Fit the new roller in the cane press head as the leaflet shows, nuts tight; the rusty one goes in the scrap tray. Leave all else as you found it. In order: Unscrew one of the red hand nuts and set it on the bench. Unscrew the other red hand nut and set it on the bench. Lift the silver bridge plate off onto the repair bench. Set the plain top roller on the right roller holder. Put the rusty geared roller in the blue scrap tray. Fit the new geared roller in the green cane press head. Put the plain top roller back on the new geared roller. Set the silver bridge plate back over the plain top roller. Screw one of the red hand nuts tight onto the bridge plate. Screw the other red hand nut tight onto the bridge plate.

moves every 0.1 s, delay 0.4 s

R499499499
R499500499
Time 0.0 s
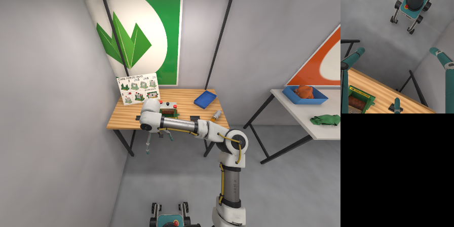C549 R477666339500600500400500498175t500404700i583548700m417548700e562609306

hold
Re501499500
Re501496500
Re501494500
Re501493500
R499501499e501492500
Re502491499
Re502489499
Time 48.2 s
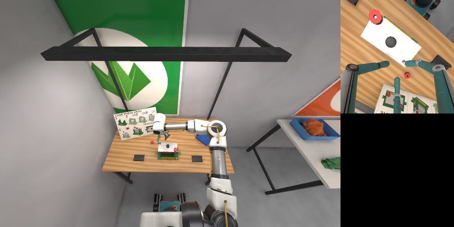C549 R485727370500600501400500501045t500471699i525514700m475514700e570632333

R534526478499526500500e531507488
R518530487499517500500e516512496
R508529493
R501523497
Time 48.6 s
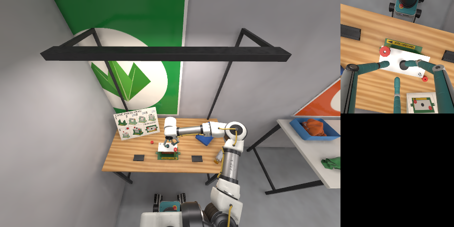C549 R503726359500600501408500539045t500471699i525514700m475514700e587628325

R499516499t500502500i497499500m503498500
R498509499t500508500i492496500m508496500
R499503499t500511500i490494500m510494500
Rt500502500i496497499m505498499
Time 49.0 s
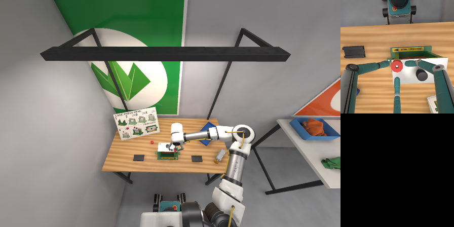C549 R509736354500600500417500556045t500471699i525514700m475514700e590632325

Rt500510496i485491494m516491494
Rt500522492i471483487m529483487
Rt500528489i464479482m537478482
hold
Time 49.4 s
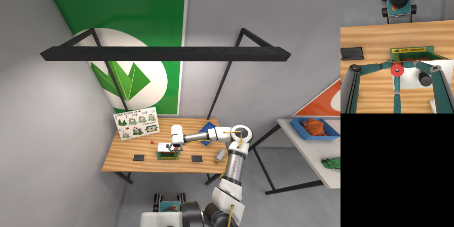C549 R510739354500600500417500556030t500478700i518511700m481511700e590633325

hold
R499498498500486500500i465478482
R499498499500471500500
R499498499500453499500e502503500
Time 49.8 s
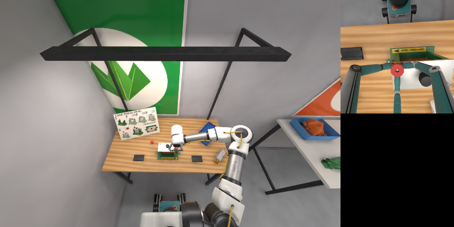C549 R510739354500600500417500556026t500481698i517511699m483510699e590633325

R499498499500441499500m537481482
R499498499500433499500e502503500
R499498499500430500500i467476483
R499498499500429500500e502504500
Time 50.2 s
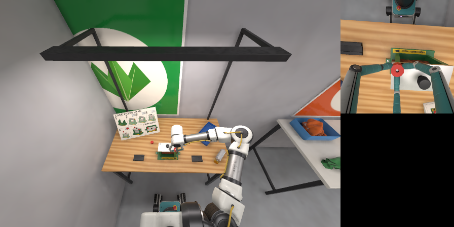C549 R510739354500600500406500534026t500481698i516511699m482509699e591634325

R499498498500429500500
R499498498500429499500
R499498498500429499500e502504500
R499498498500429499500
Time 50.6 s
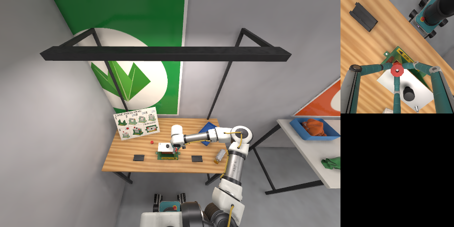C549 R510739354500600500409500459026t500480698i516511699m483509699e591635325

R499498498500429500500e503502499
R499498498500429500500
R499498498500429500500m537482482e504503499
R499498498501429500500
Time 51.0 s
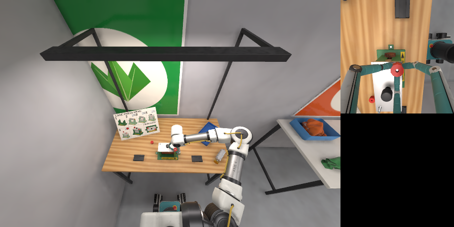C549 R510739354500600500475500403026t500480698i516511699m483509699e592637325

R499498498501429500500e503503499
R499498498500428500500
R499498499500432500500t500520493i474482488m528486488
R499498499500450500500t500507498i491494497m510495497e503502499
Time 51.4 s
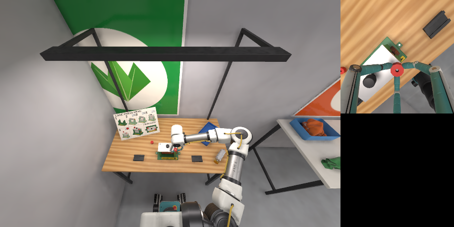C549 R510739354500600500544500410026t500480698i517510699m483509699e592638326

R499498499500471500500t500499500i500501500m499500500
Rt500499500i501501500
Rt500499500i501501500m499501500
Rt500498500i501500500m499501500
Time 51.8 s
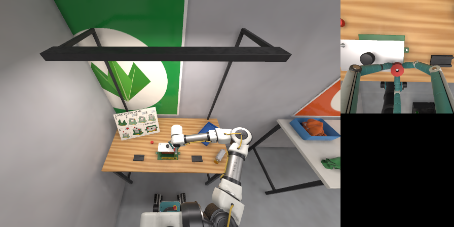C549 R510739354500600500593500464027t500480698i517510699m483510699e593639326

Rt500495500i505502500m495504500
Rt500494501i506502500m495504500
Rt500497501m496503500
Rt500499501m498501500
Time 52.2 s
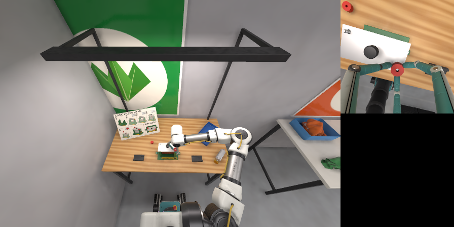C549 R510739354500600500597500474032t500477698i519512699m481511699e592639326

R499499498500504500500
R499499498500524500500t500499500
R499499498500547500500
R499499499501566500500e500497499
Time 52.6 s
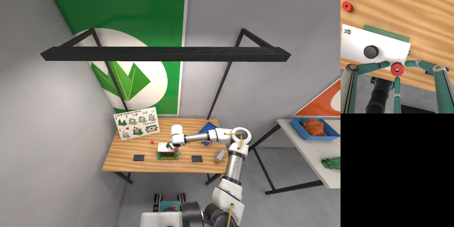C549 R510739354500600500597500474044t500472699i525514699m476514699e592639326

R499499499501574500500
R499499499500577500500e499494499
R499499499500578500500
R499499499500578500500
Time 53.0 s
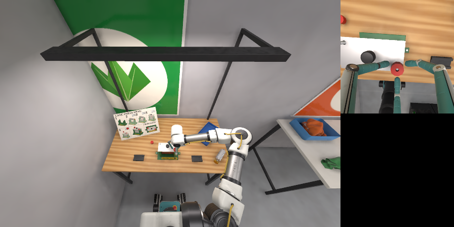C549 R510739354500600500578500438045t500471699i525514699m475514699e592639326

R499499499500577500500e500497499
R499499499500577500500
R499499499500577500500e499494499
R499499499500578500500
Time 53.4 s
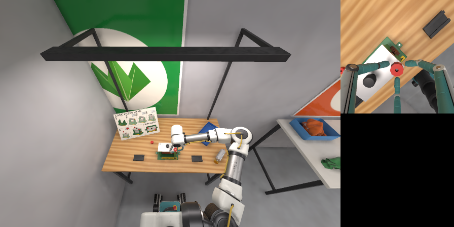C549 R510739354500600500503500400045t500471699i525514699m475514699e592637326

R499499499500578500500e499495499
R499499499500578500500
R499499499500577500500e499495499
R499499499500577500500
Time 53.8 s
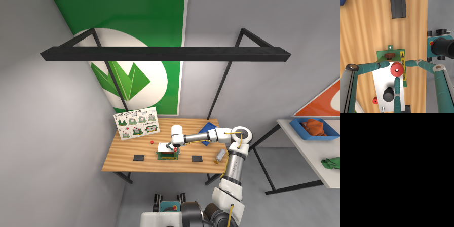C549 R510739354500600500425500434045t500471699i525514699m475514699e591636326

R499498499500577500500e499494499
R499499499500578500500
R499499499500578500500e498494499
R499499499500578500500
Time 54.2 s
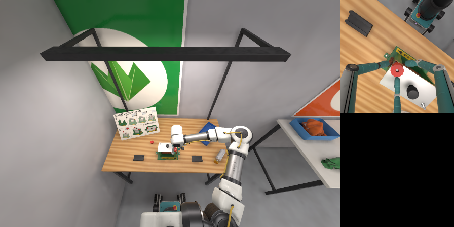C549 R510739354500600500401500515045t500471699i525514699m475514699e590634326

R499499499501578500500
R499498499501577500500e500494498
R499499498501577500500
R498499499500577501500e498492498
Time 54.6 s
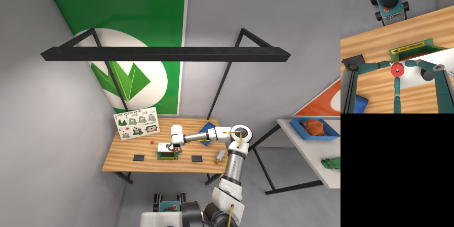C549 R510739354500600500448500586045t500471699i525514699m475514699e589632325

R498499498500578501500
R499499499500578500500
R499499499500574500500t500502500i498499500m502499500e497493499
R499499499500554500500t500507500i493496500m507496500
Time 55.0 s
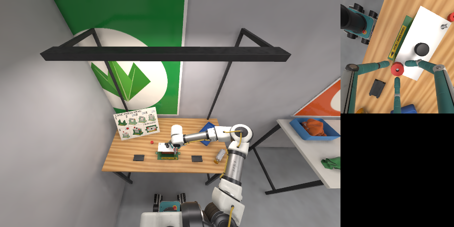C549 R510739354500600500532500595045t500471699i525514699m475514699e589630325

R499499499500532500500t500511500i490494500m510494500
Rt500501500i498499500m502499500
Rt500504498i492496497m507496497
Rt500510497i485492495m513492495
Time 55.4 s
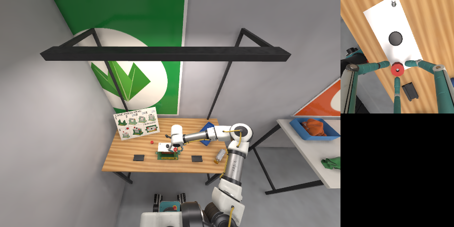C549 R510739354500600500591500541039t500474699i522513699m478513699e587628325

Rt500507498i489494496m509494497
Rt500508498i488493496m510494497
Ri487493495m511493496
Rt500509497i486492495m512493496
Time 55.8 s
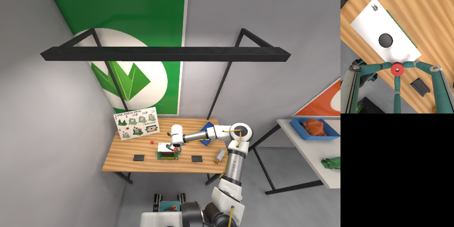C549 R510739354500600500595500530028t500479698i518510699m483510698e587627325

hold
R498497499i486492495
Rt500510498i485492495m513492496
Rm514492495
Rt500510497i485491494
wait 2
R498498499501476500500
R498498499501452500500e504506500
R499498499500432500500
R499497499500425500500t500511497i484487494m518491494e505507500
R499497499500423500500t500512496i483486493m520491493
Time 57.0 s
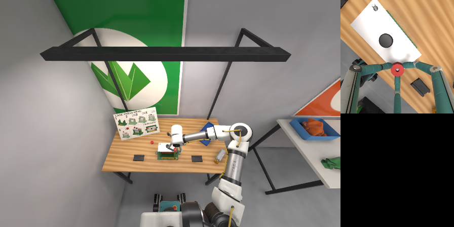C549 R509739354500600500594500535028t500480698i518511699m483510699e587627325

R498497499500422500500t500511497i485488494m518492494
R498498499500422500500t500509498i487489495m516494495e505507500
R498498499500422499500t500511497i485488494m518493494
R498497498500423500500t500513496i483487493m520492493
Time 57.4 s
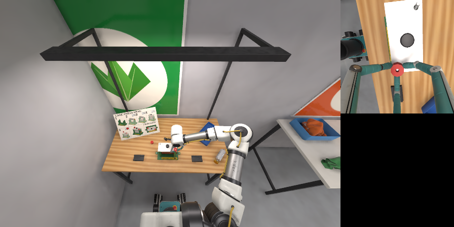C549 R510739354500600500541500591027t500480698i517511699m483509699e588630325

R498498498500423500500e506506499
R498498498500423500500
R498497498500422500500
R498497498500422499500e504506500
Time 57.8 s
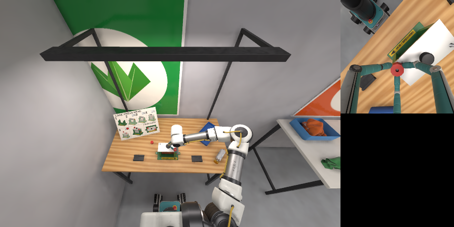C549 R509739354500600500456500590028t500479698i518511699m483510699e589632325

R499498498500422500500
R499498498500423500500e504504499
R499498498500423500500
R499497498500423499500e504504499
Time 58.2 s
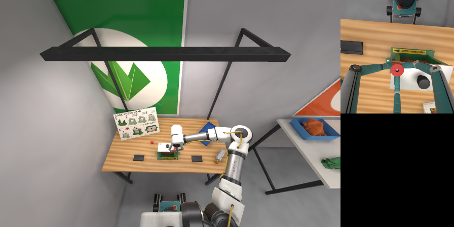C549 R509739354500600500403500524027t500479698i518510699m483510699e590634325

R499497498500422499500
R499497498500422499500e504503499
R499498498500422500500
R499497498500423500500e503503499
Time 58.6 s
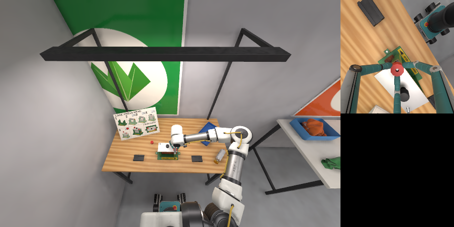C549 R509739354500600500419500441027t500480698i518510699m483510699e591636325

R499497499500423500500
R499497499500423500500e503503499
R499498499500422500500
R499498499501422500500e503503499
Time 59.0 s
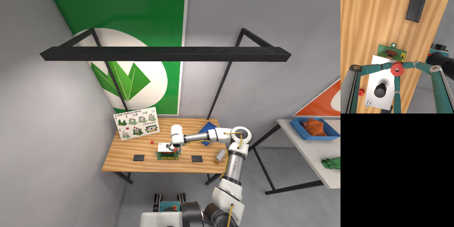C549 R509739354500600500493500400027t500479698i518510699m484510698e592637326

R499498499501426500500t500510497i487490495m514494495
R499497499501446500500t500503499i495496498m505498498
R499497499500469500500t500499500i501500500m499500500
R499498499500487500500t500499500i501500500m499500500
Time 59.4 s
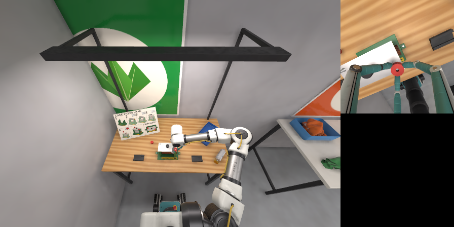C549 R509739354500600500572500431027t500480698i518510699m484510699e592639326

R499498499t500498500i502500500m499501500
Rt500497500i502500500m499501500
Rt500495500i504502500m495503500
Rt500496501m495503500
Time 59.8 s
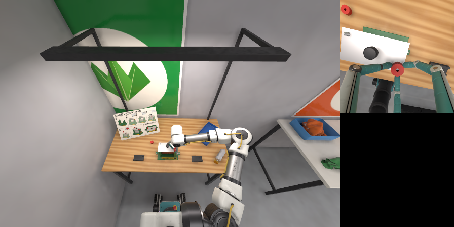C549 R509738354500600500596500472031t500478698i520512699m481511699e593639326

Rt500497501i503502500
R499499499500513500500m498501500
R499499499500536500500t500499500e501497499
R499499499500558500500
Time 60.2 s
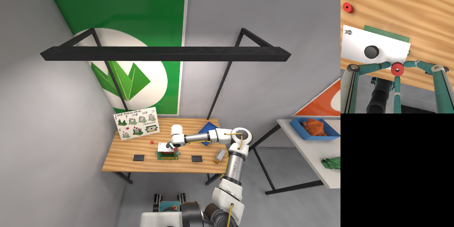C549 R509738354500600500596500473041t500473699i524513699m477513699e593639326

R499499499500571500500e500495499
R499499499500576500500
R499499499500577500500e500496499
R499499499500577500500
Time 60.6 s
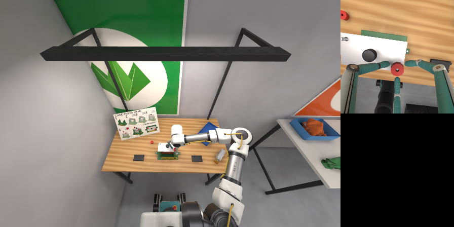C549 R509738354500600500584500445044t500472699i525514699m475514699e592639326

R499499498500577500500e499495499
R498499498500578500500
R499499499500578500500e499494499
R499499499500577500500
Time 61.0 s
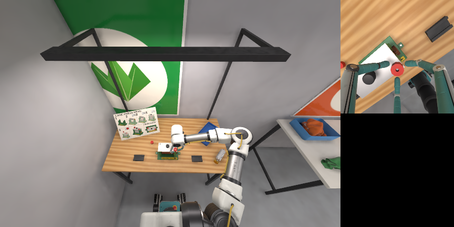C549 R509738355500600500513500401044t500471699i525514699m475514699e592638326

R499499499500577500500
R499499499500577500500e500496499
R499499499500577500500
R499499499500577500500e498493499
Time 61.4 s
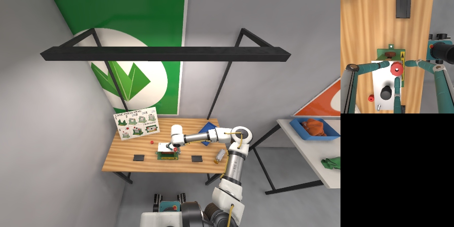C549 R510738354500600500432500426044t500471699i525514699m475514699e591636326

R499499499500578500500
R499499499500578500500e498494499
R499499499500578500500
R499499499500577500500e500493498
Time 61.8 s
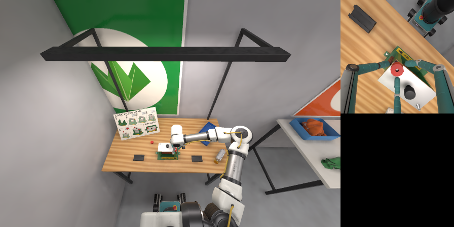C549 R510739354500600500400500504044t500471699i525514699m475514699e591634326

R499498499500577500500
R499498499501577500500
R498499499501577500500e498494499
R498499498501577500500
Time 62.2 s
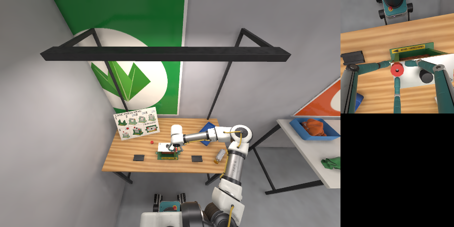C549 R510738354500600500440500580044t500471699i525514699m475514699e589632325

R498499498500577500500e499492498
R499499498500578500500
R500499499500578500500e498491498
R499499500501565500500t500505500i496498500m504498500
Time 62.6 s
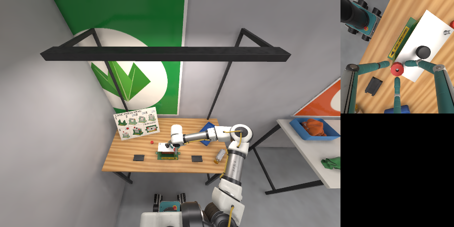C549 R509738355500600500522500598044t500471699i525514699m475514699e588630325

R499499499501543500500t500511500i491495500m509495500
R499499499t500511500i490495500m509494500
Rt500503499i496498499m503498499
R499499499500502500500t500506497i490494496m508495497
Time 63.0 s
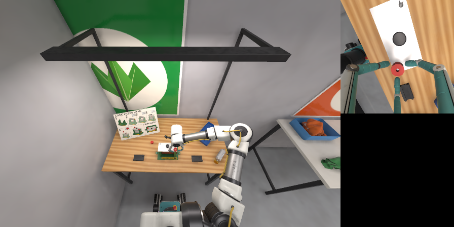C549 R509738354500600500588500548042t500473699i524514699m476514699e587627325

Rt500512495i483491493m515491494
Rt500513496i482491494m516490494
Rt500513496i482491494m516490494
R499498499500496500500i482490493m516490494
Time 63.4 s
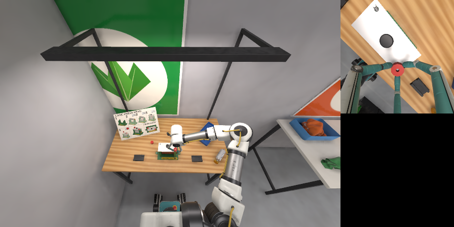C549 R510739354500600500595500531030t500479699i519510699m482511699e587627325

R499498499500476500500
R499498499500452500500e506505499
R499498499500434500500
R499498498500426500500i483488494m518492494e505508500
R499498499500423500500
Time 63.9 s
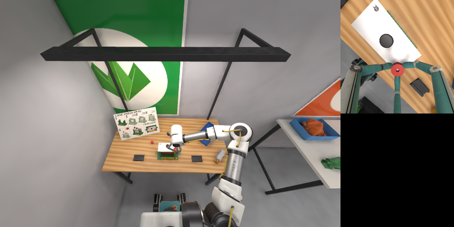C549 R510739354500600500593500537028t500480698i518511699m482510698e587627325

R499498499500422500500e505507500
R499498499500422500500t500514496i482488493m519491493
R499498499500423500500m520492493
R499498499500423500500e504507500
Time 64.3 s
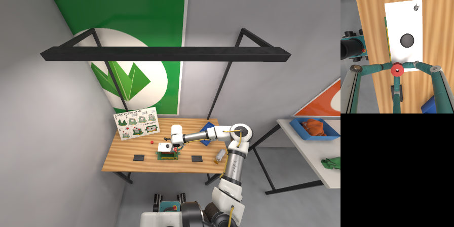C549 R510738354500600500541500591028t500480698i518511699m482509699e588629325

R499498499500423500500i482488493
R498498499500422499500
R498498499500422499500e502507501
R498498499500422499500
